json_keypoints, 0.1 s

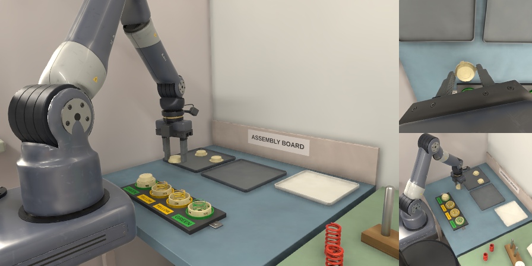R 453 175 67, 0 0 -100, 29 -96 0, 53. Base. Camera -101 -600 365, 63 74 -23, 76 -65 -4
{"arm": {"points": [452.1, 174.8, 187.3, 442.0, 210.3, 67.5, 463.2, 140.5, 67.2]}, "base": [0.0, 0.0, 0.000]}

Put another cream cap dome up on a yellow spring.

{"arm": {"points": [411.1, 142.7, 191.8, 400.8, 176.4, 71.8, 421.1, 109.2, 71.7]}, "base": [-0.1, -0.1, 0.000]}
